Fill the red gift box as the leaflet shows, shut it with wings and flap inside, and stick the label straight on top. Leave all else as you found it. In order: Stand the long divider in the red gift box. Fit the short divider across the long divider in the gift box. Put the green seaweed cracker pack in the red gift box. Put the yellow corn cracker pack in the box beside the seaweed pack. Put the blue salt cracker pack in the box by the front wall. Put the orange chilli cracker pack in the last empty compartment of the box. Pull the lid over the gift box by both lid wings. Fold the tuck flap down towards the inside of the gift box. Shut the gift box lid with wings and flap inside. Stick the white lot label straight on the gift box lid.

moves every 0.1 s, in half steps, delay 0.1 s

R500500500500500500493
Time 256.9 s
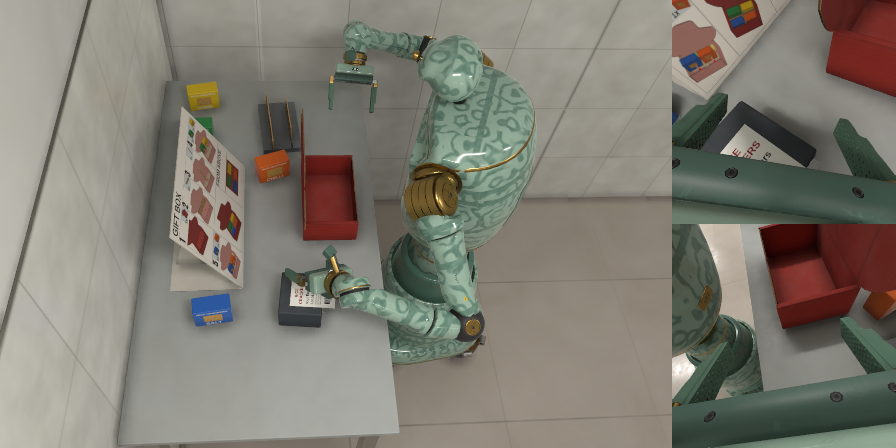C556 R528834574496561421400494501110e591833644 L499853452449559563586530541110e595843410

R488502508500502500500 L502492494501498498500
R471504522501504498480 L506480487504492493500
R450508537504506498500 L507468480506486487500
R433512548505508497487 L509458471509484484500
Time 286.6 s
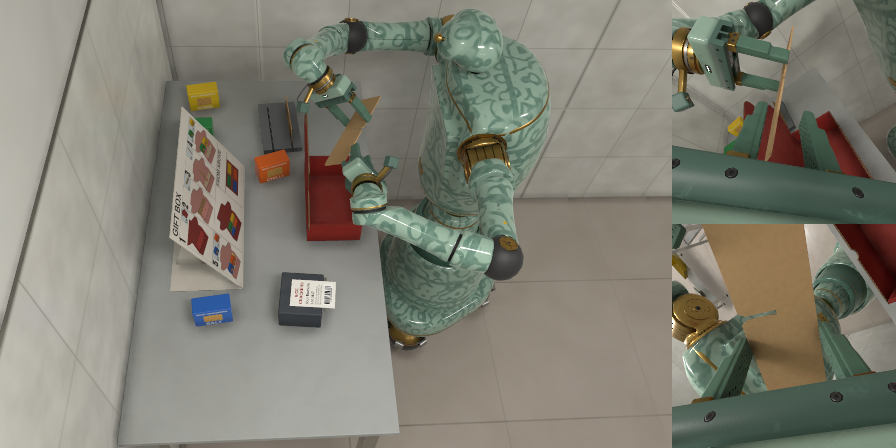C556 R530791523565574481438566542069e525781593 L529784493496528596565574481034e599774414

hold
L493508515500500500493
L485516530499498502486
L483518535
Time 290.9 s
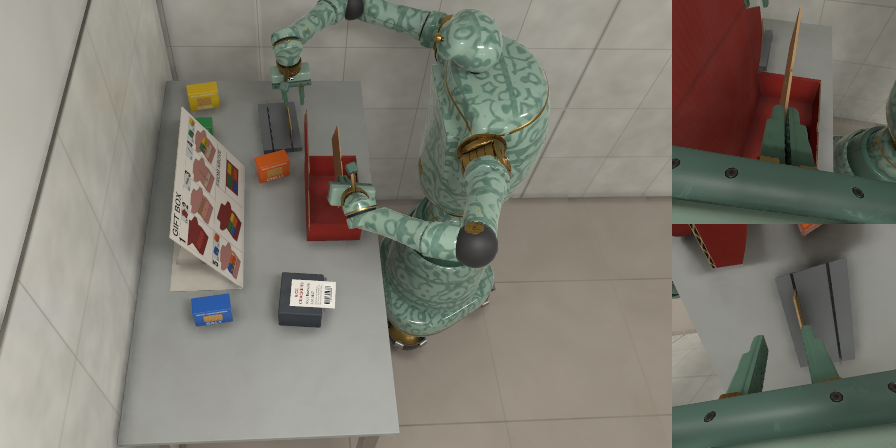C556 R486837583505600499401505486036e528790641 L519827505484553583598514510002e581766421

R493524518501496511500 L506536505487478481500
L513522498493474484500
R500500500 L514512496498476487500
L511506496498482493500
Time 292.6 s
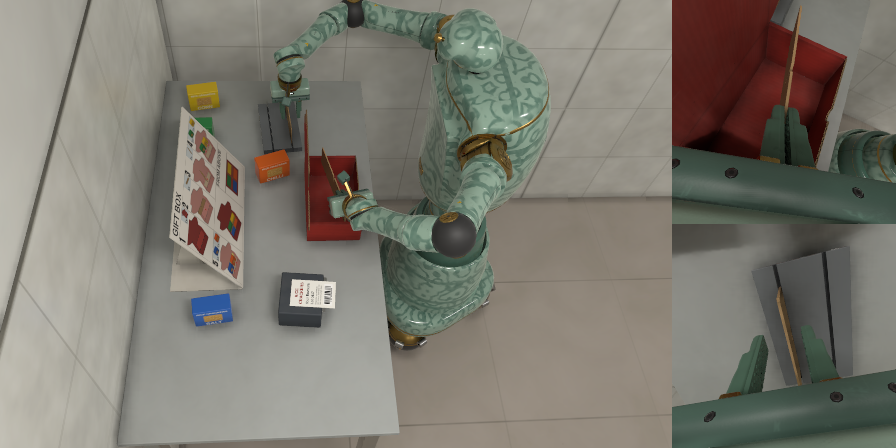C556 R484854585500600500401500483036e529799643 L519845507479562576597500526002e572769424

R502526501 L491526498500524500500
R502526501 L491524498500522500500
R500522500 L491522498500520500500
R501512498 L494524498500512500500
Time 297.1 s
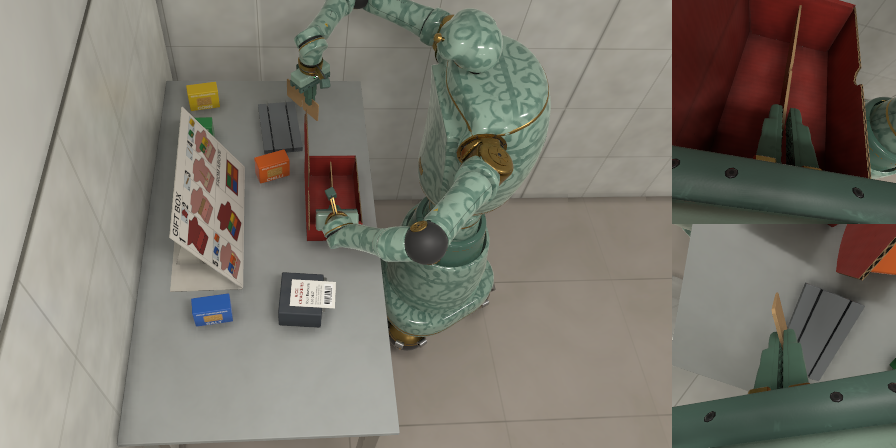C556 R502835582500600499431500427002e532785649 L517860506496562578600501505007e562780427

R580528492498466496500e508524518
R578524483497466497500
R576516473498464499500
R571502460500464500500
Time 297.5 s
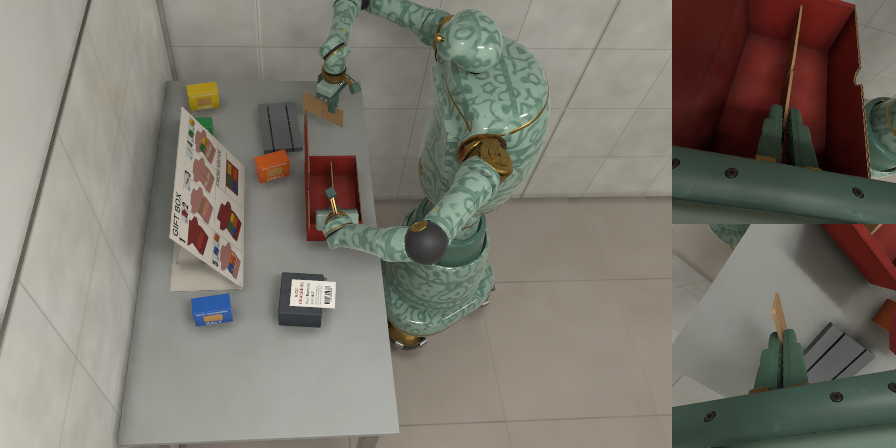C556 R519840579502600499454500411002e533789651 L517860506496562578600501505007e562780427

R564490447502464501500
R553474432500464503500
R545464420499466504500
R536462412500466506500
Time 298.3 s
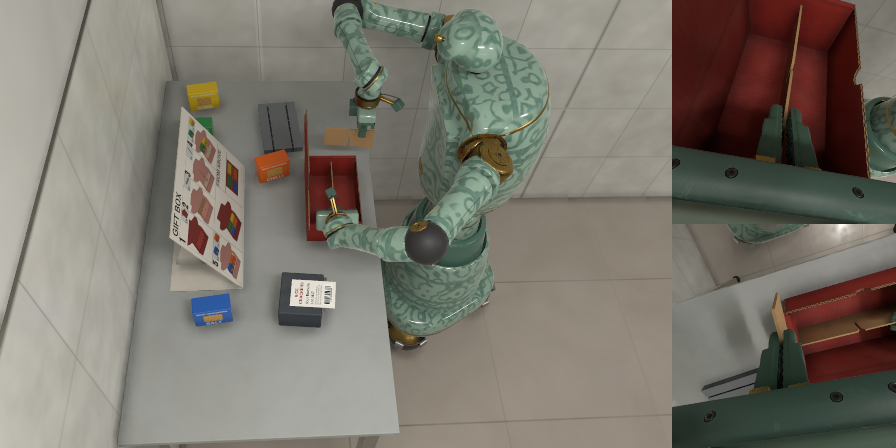C556 R536831544497600501507501400002e523780616 L517860506496562578600501505007e562780427

R484514418498466499500
R478518421497466497500
R480520428497468497500
R483516446498476499500
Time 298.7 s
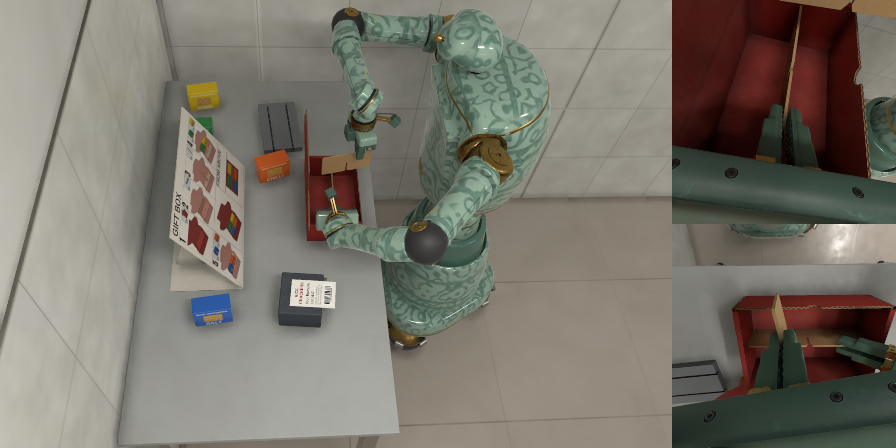C556 R533835527500600501533501406002e524780599 L517860506496562578600501505007e562780427

R487510463498484499500
R492506482
R498502496499498502500
hold
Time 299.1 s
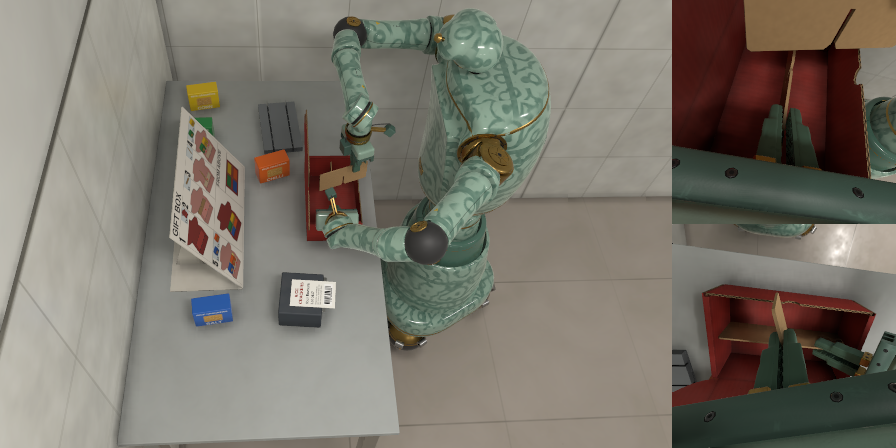C556 R531836522500600500540500408002e524780595 L517860506496562578600501505007e562780427

hold
R490502502
R480506502
R477508502
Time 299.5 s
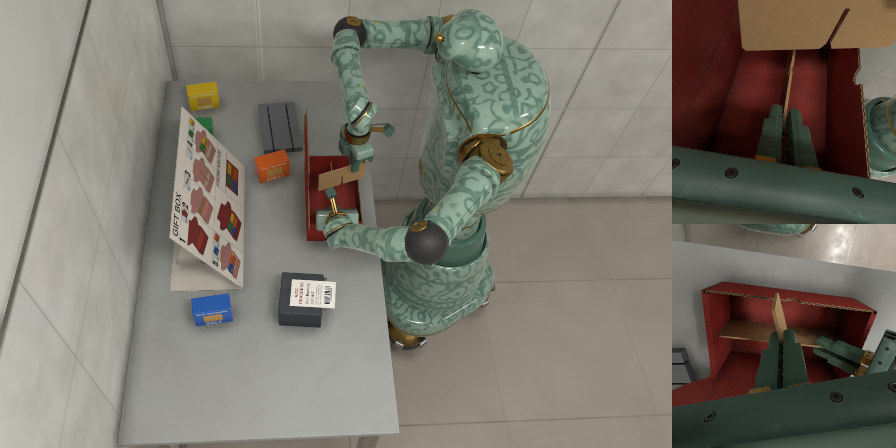C556 R529837522500600500540500408002e524781595 L517860506496562578600501505007e562780427

R479510503
R482512503
R485512503
R490516502
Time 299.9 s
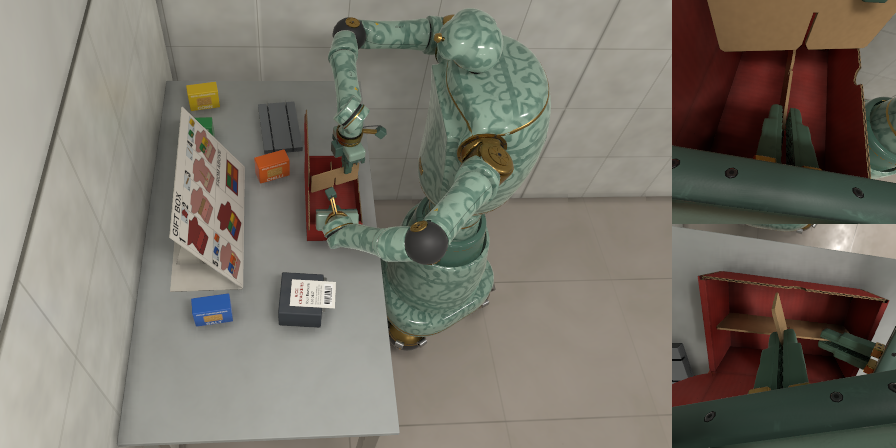C556 R525840522500600500540500408002e524782596 L517860506496562578600501505007e562780427

R497518500
R500518500e498518496
R500518500500502500500
R501512498500508500500
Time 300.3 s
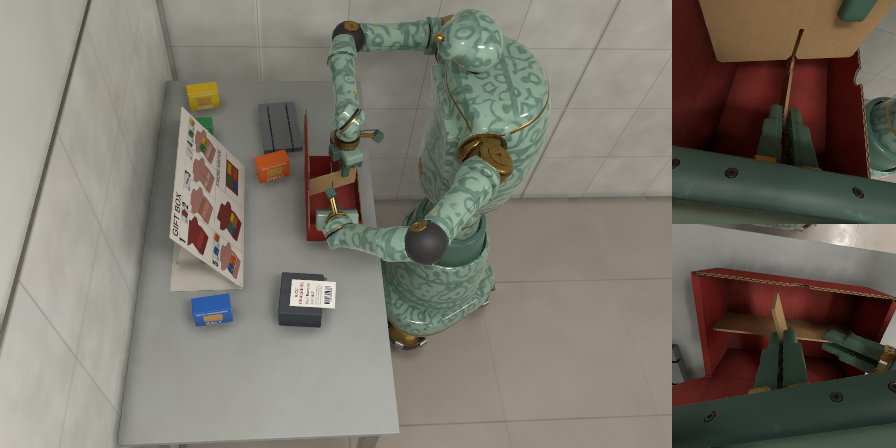C556 R524844522500600500540500408002e524785595 L517860506496562578600501505007e562780427

R503506497500516500500
R504504493500524500500
R505504491500530500500
R504504493500530500500
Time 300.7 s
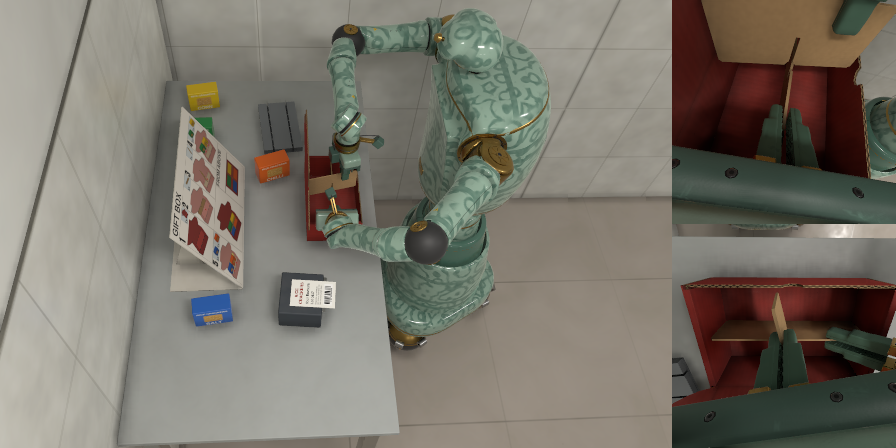C556 R524845521500600500523500403002e524787594 L517860506496562578600501505007e562780427

R504504493500526500500
R502502494500520500500
R501500496500514500500
hold
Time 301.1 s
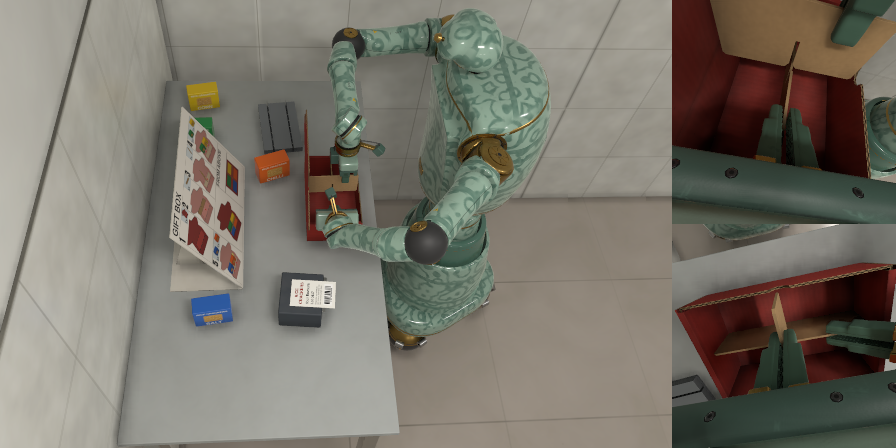C556 R525846519500600500507500400002e524788593 L517860506496562578600501505007e562780427

R500500500500502500500
hold
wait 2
R503504500
R503508500
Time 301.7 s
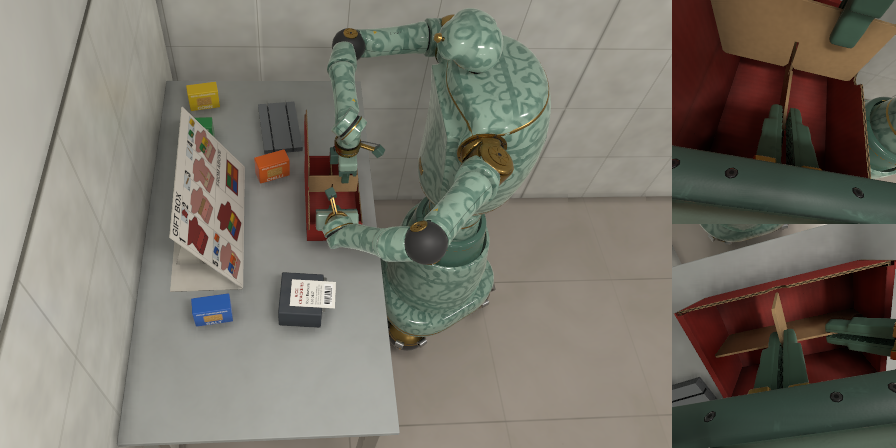C556 R525846519500600500506500400002e524789593 L517860506496562578600501505007e562780427

R502510501
R502510501
R502510501
R500510500
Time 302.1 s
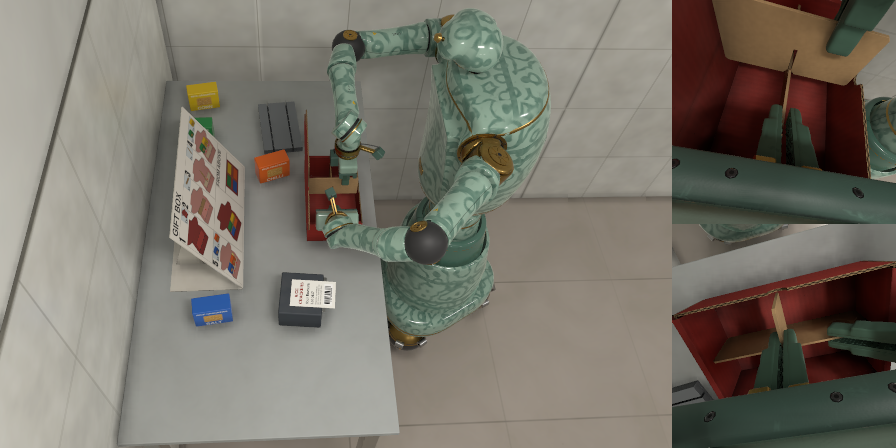C556 R525849519500600500506500400002e524790593 L517860506496562578600501505007e562780427

R500510500
R502510501
R502510501
R500510500
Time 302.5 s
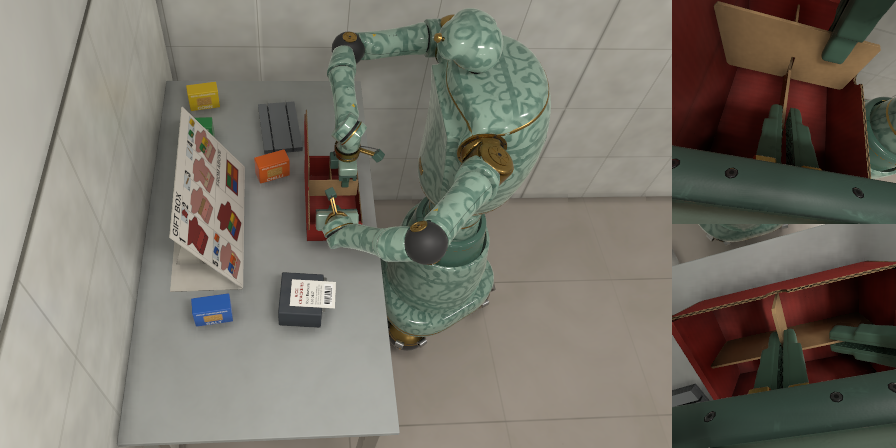C556 R525851519500600500506500400002e524791593 L517860506496562578600501505007e562780427

R501510498
R503510500
R502510501
R502510501
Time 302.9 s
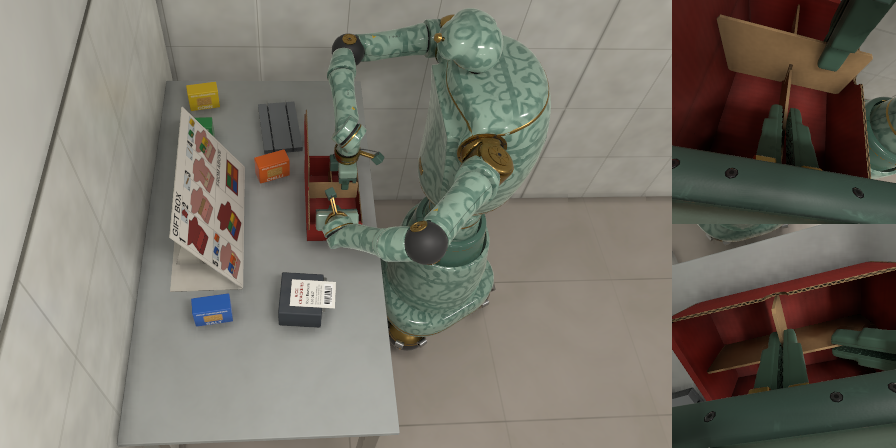C556 R525854519500600500506500400002e524793592 L517860506496562578600501505007e562780427

R502510501e500514500
R502510501
R500510500
R500512500
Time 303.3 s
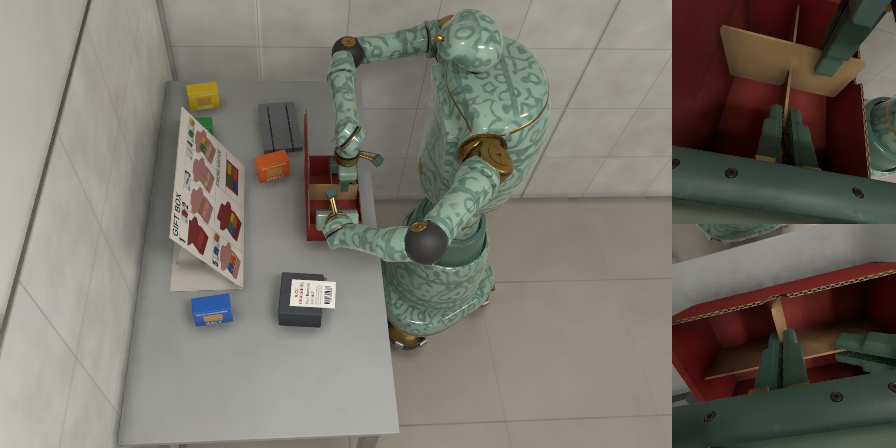C556 R525856519500600500506500400002e524795592 L517860506496562578600501505007e562780427

R503512500
R503510500
R502510501
R502510501
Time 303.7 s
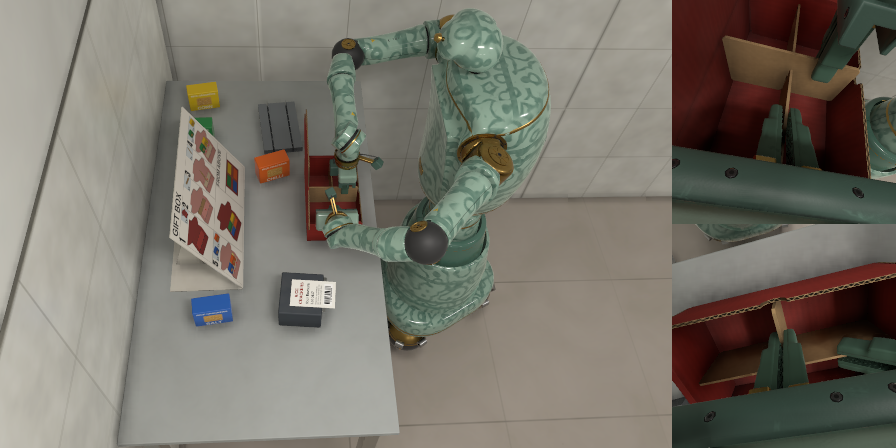C556 R525859519500600500506500400002e524797592 L517860506496562578600501505007e562780427

R500510500
R500510500502500501500
R502510501
R503510500
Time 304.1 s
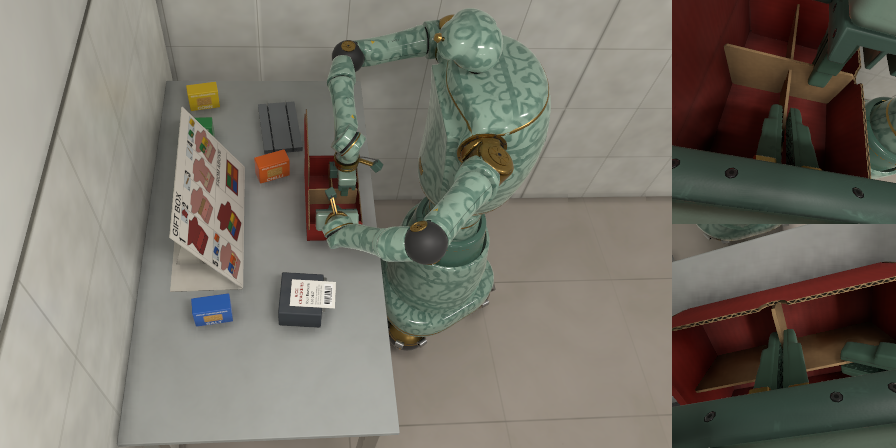C556 R525861519500600501506501400002e524798592 L517860506496562578600501505007e562780427

R503510500
R500510500
R500510500
R500498500
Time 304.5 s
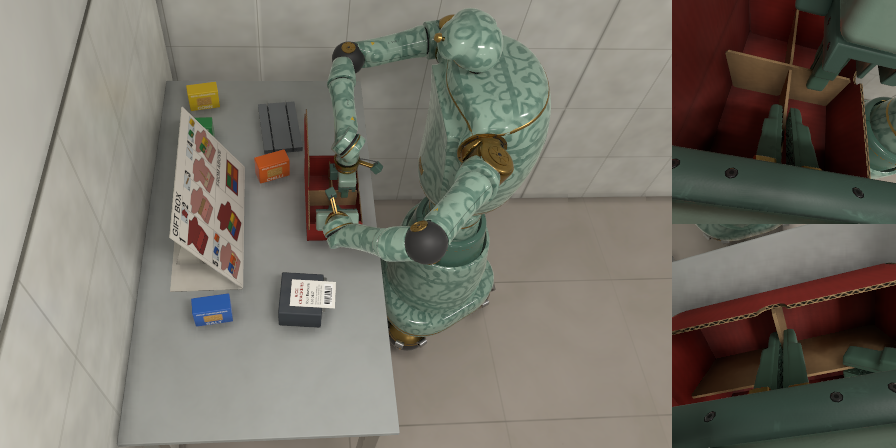C556 R525863519500600501506501400002e524799592 L517860506496562578600501505007e562780427

hold
hold
hold
hold
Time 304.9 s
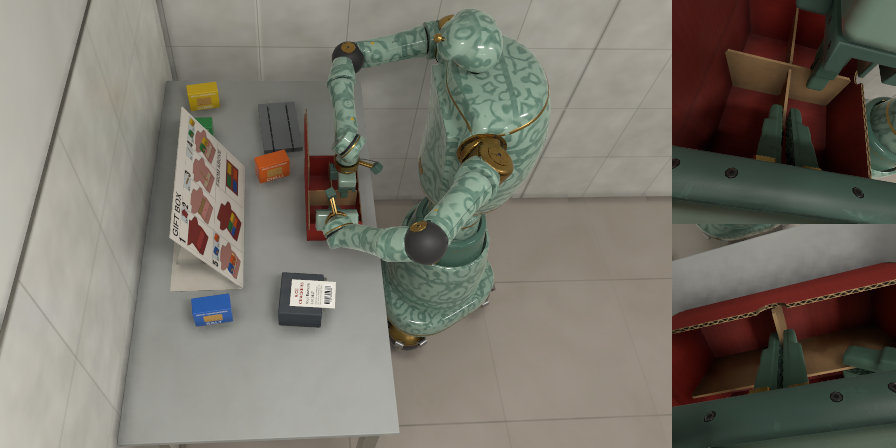C556 R525863519500600501506501400002e524799592 L517860506496562578600501505007e562780427

R502500501
R502500501500500500514 L500500500500500500507
hold
hold
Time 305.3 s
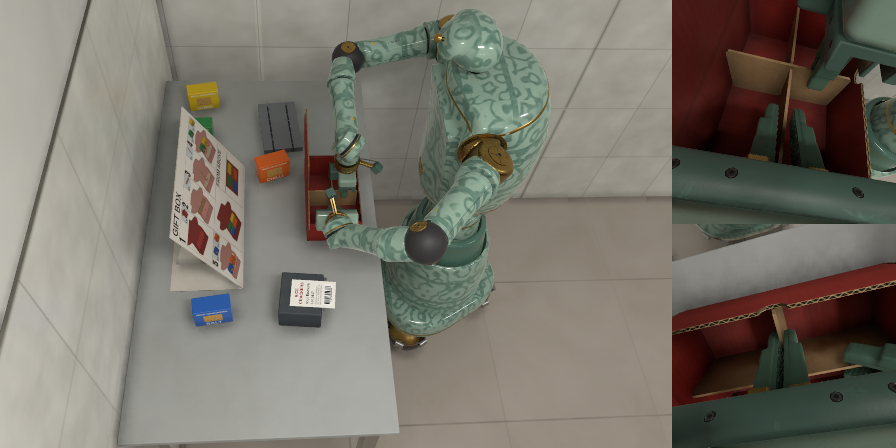C556 R525863519500600501506501400016e524799592 L517860506496562578600501505014e562780427

hold
R500488500 L501488498
R500466500 L501472496
R500446500499500502504 L503456490500500500506
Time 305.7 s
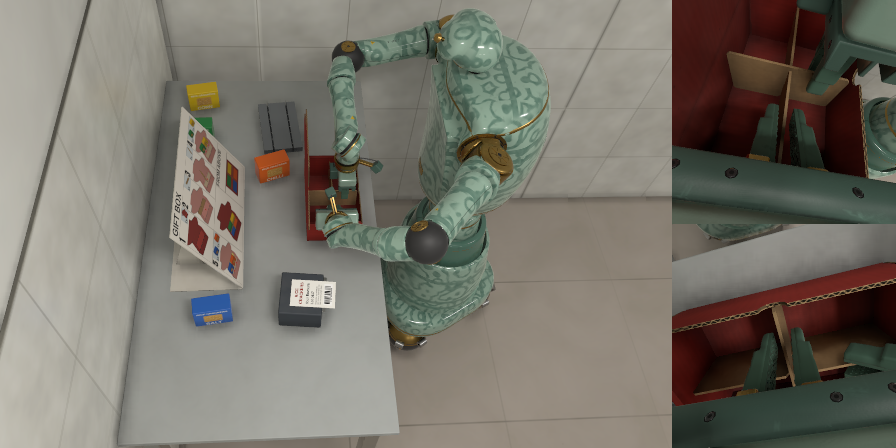C556 R525859519500600501506501400016e524797592 L517857506496562578600501505014e563778426

R503436500 L506448484
R501426498500500500523 L509442471500500500508
R500416500 L515440452
R500410500500500500522e504448501 L518440439
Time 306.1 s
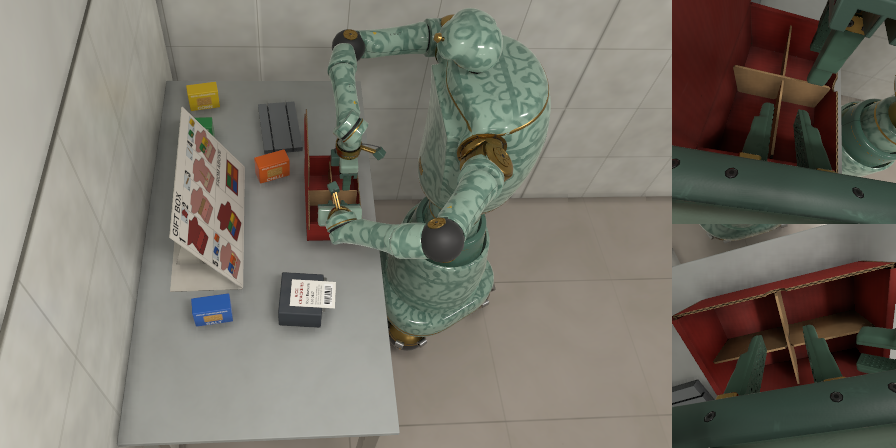C556 R525843519499600500506500400039e524786593 L519845498495562578600501505023e573772423

R500404500e507446498 L522440434
R500404500500500500522e510442498 L523440433500502500505
R500404500e514438496 L523440433
R500408500501500498518e515442495 L522442434
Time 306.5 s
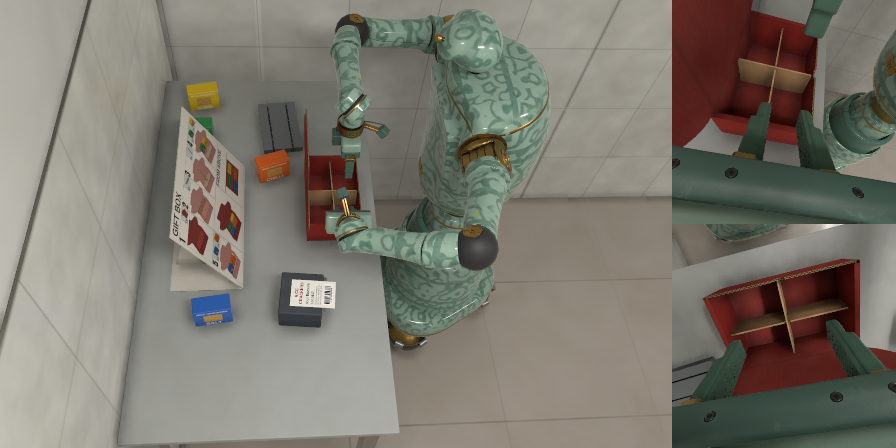C556 R525822519499600500506500400084e526773592 L523831483495562578600502505028e589771417

R502414501 L519446440
R502430501500500500508 L516456451
R500450500 L511468465
R500470500 L507482480500500497503
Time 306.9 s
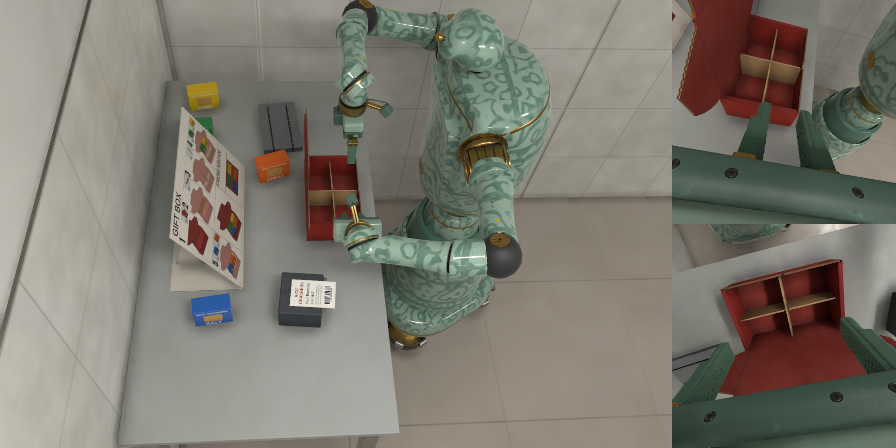C556 R525806519500600500506500400110e530763592 L527822472495562578600501505028e599772415

L503492490
R500498500
hold
hold
hold
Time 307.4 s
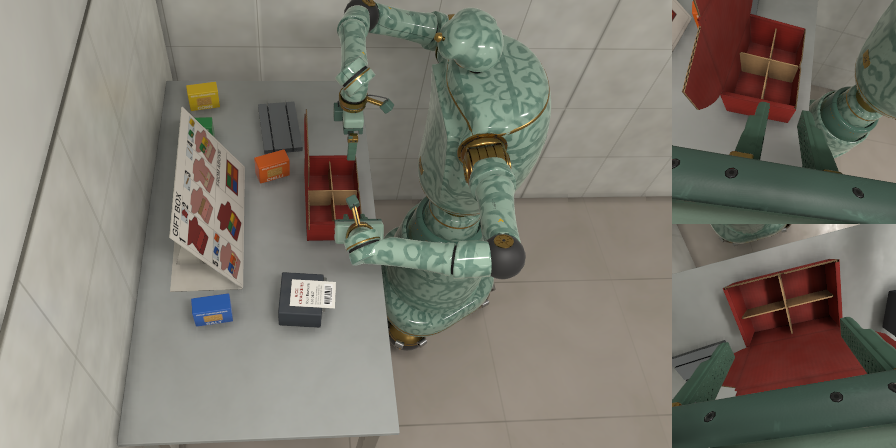C556 R525805519500600500506500400110e530762591 L527821471496562578600500505031e599772415

hold
L499500502502500501500
L495496506503500505500
L484488513509498511500e500502500
L471478522516494519500e498508499
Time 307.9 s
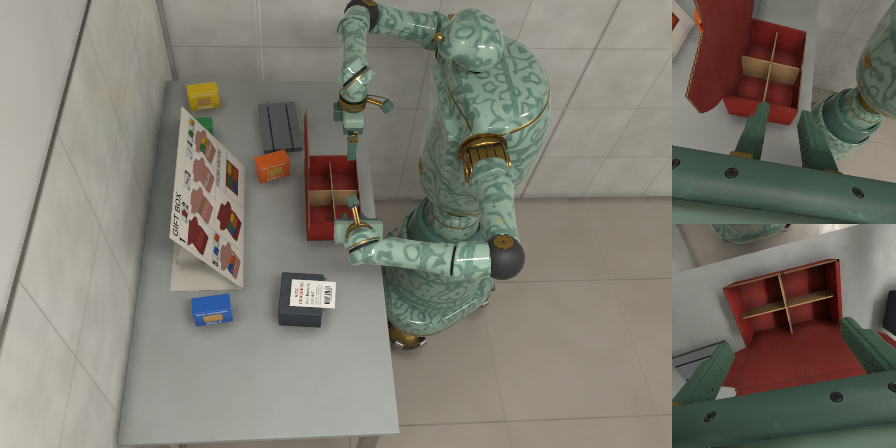C556 R525805519500600500506500400110e530762591 L525820472493559581600504506031e599773415

L458468527522490527500e502522494
L448456527528484532500e504530493
L438446520533476536500e504538493
L428434510536468538500e513546490
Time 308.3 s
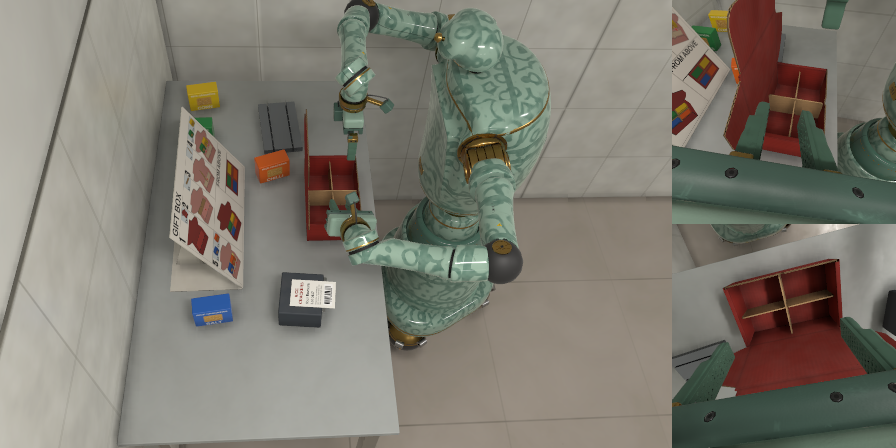C556 R525805519500600500506500400110e530762591 L514810478472538588595525520031e599778413

L424426493537460540500
L423424471537452537500
L422428444535442530500
L427440416533436523500
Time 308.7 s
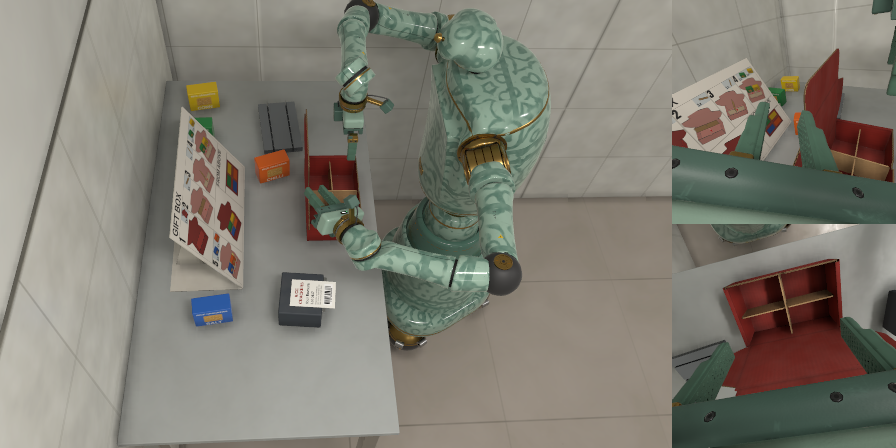C556 R525805519500600500506500400110e530762591 L497794472437503577573537558031e602788412

L439460393531432513500e528560495
L453486376528430501500e534560500
L472514366524430487500e539558504
L495538367519436477500e542552507
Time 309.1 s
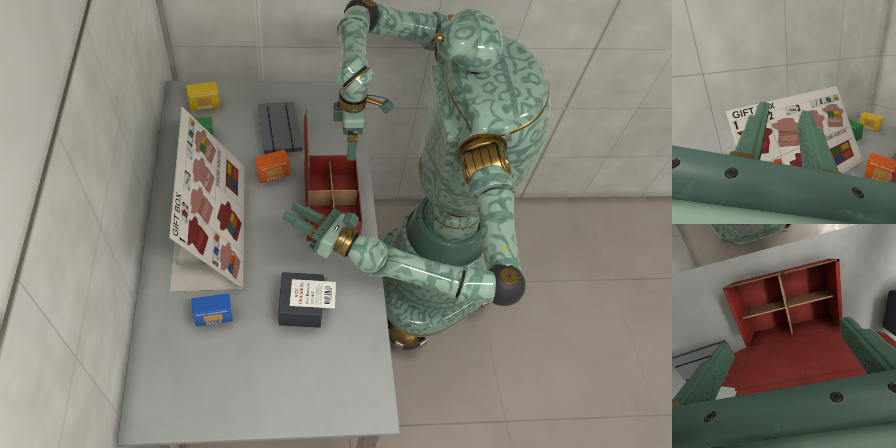C556 R525805519500600500506500400110e530762591 L486791446407491536533523592031e609800412

L513558374518442470500e542550509
L530578391515452460500e543546511
L544584411512462458500e542540512
L554586430511472457500e539534513
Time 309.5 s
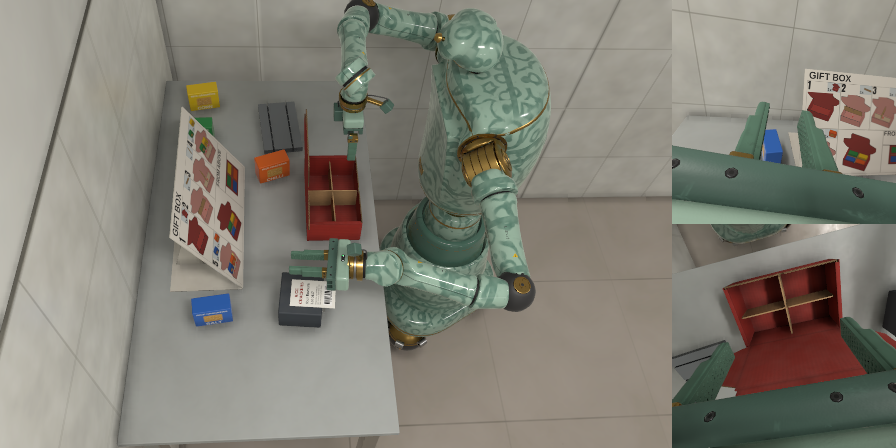C556 R525805519500600500506500400110e530762591 L492807422401515501502507600031e618809414

L560580448509480458500e536528513
L561572465508486462500e534522513
L557560480507492467500e529516512
L550548488506498471500e523512510
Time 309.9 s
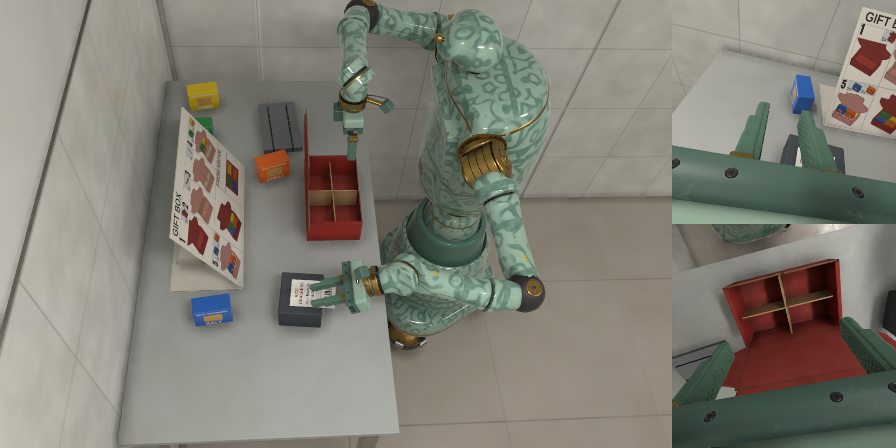C556 R525805519500600500506500400110e530762591 L505823414410542492492501600031e626814417

L541536493504500477500
L527524496502500486500
L514512499501500493500
hold
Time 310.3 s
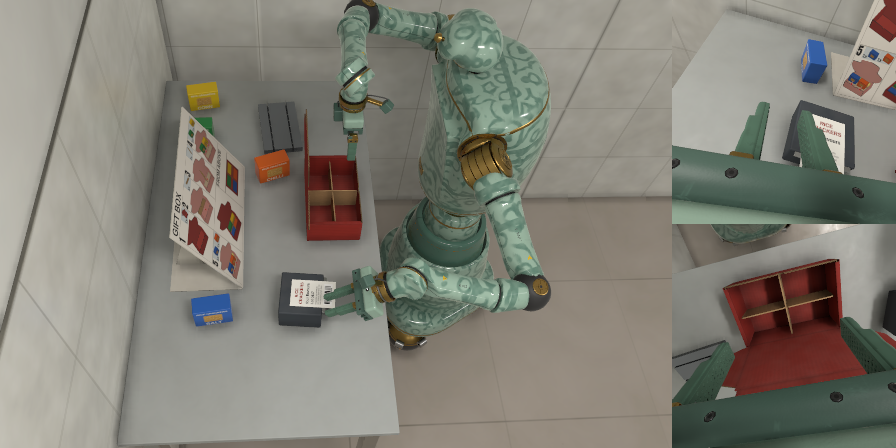C556 R525805519500600500506500400110e530762591 L511828413415552493493500600031e629815418

hold
hold
B500499504
B500496513
R502498501 B500493523
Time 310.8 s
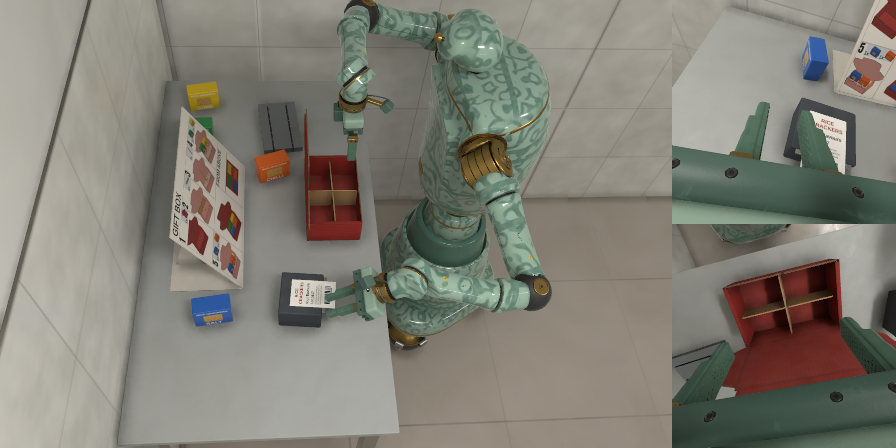C556 R525805519500600500507500400110e530762590 L512829412415553493491500600031e631815419

B500490534
B501488544
B501485553
B501482562
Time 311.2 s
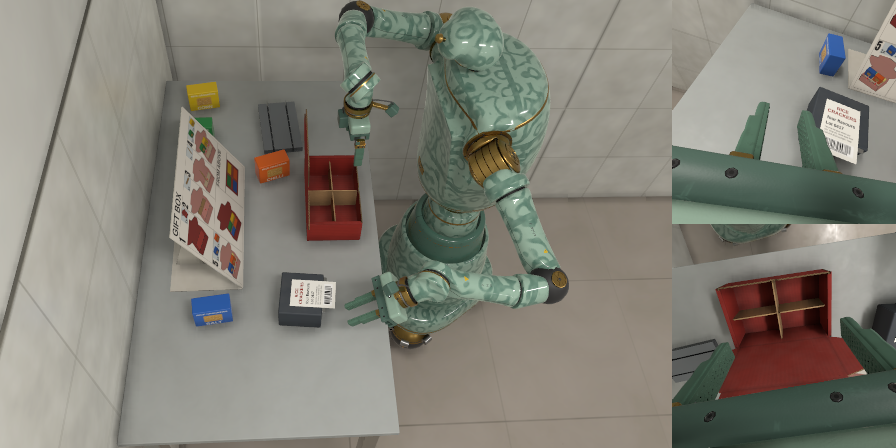C556 R529805512500600500519500402110e525762583 L529829405417553483480500598031e647815427

B501481568
B501480572
B502478575
B502478576
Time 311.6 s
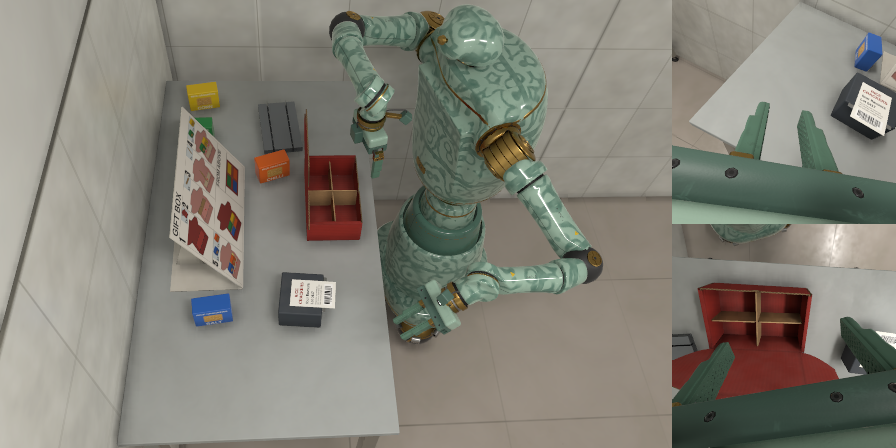C556 R538805502500600500539500408110e518762570 L561829397422553465459500591031e673815445

B501478575
B501479574
B501480569
B501482564
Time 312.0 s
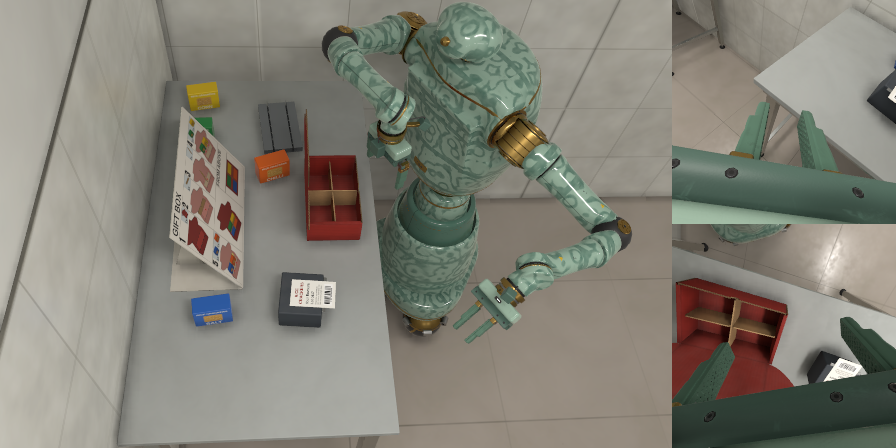C556 R550805494499600500559500419110e515762556 L596828397432553448440500580031e694815468

B501484557
B501486548
B501489539
B500492528
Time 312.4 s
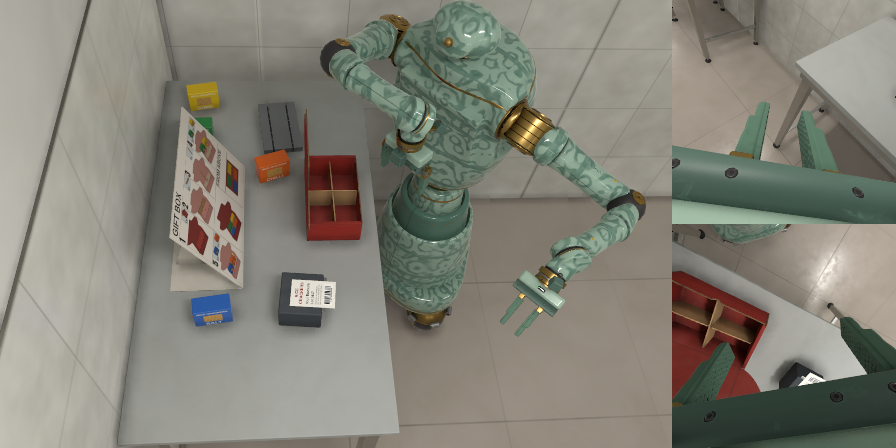C556 R560805490499600500572500430110e515762546 L621829402442553438427500569031e705815486

B500495517
B500498507
hold
hold
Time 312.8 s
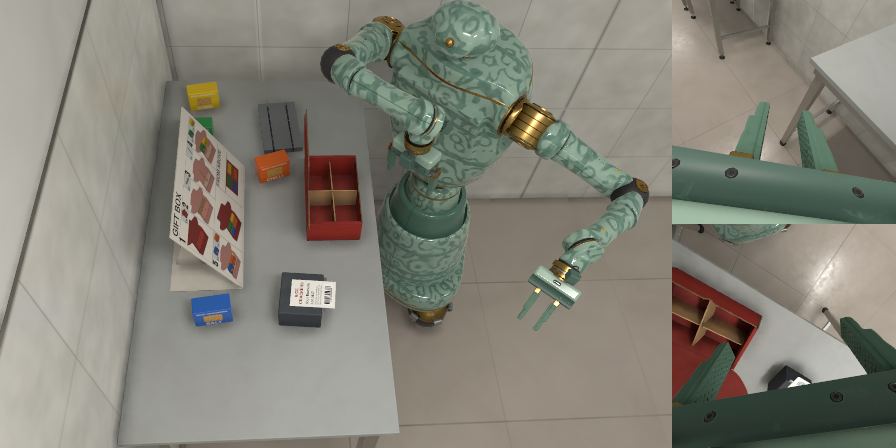C556 R562805489500600500575500434110e515762544 L628829403445553435424500565031e707815491

hold
R492486519504506495500
R480472538509512489500
R470460553514518483500
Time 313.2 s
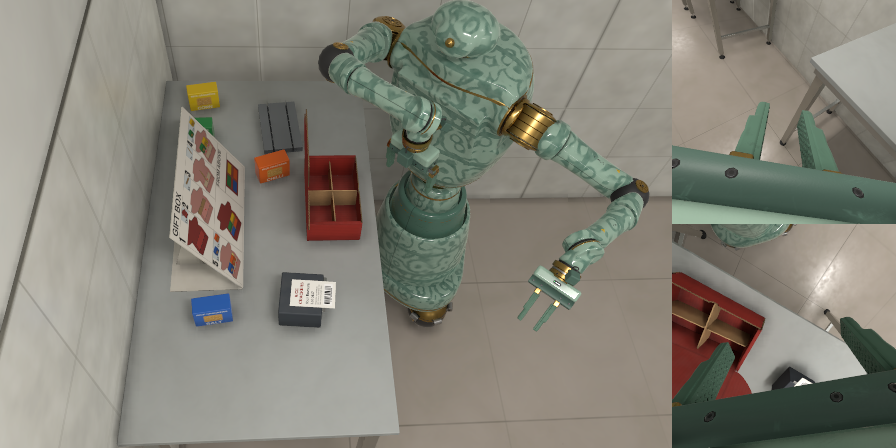C556 R560802493503600503572500430110e512761546 L628829403445553436424500565031e707815490

R464452564517524480500
R459450573515526479500
R453454576514528480500
R445464577514530483500
